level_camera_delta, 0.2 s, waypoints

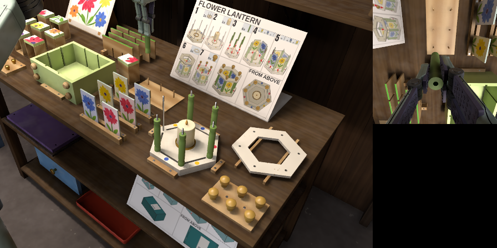R -105 469 1035, 0 100 0, -62 0 -79, 15. Camera 701, 3 64 77, 100 -4 0

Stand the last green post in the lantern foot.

R510472460500500500485
